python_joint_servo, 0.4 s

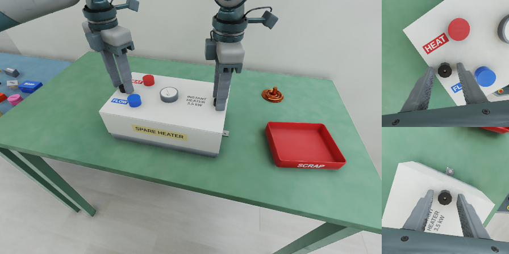R joints 143 21 -140 113 -46 57 151, 525 -143 955, 0 0 -100, -99 10 0, 46. L joints 102 28 -86 91 101 -100 -160, 629 123 955, 0 0 -100, -71 -70 0, 46. Torso joints 555. Camera 135 -11 1280, 67 -9 -73, -14 -99 0
right.servo_j([2.501, 0.364, -2.449, 1.972, -0.803, 0.988, 2.641])
right.gripper.move(0.046)
left.servo_j([1.781, 0.481, -1.495, 1.593, 1.761, -1.740, -2.795])
left.gripper.move(0.046)
torso.move(0.555)

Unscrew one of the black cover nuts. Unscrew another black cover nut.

right.servo_j([2.498, 0.363, -2.453, 1.974, -0.806, 0.981, 2.632])
right.gripper.move(0.000)
left.servo_j([1.779, 0.484, -1.496, 1.603, 1.755, -1.735, -2.788])
left.gripper.move(0.015)
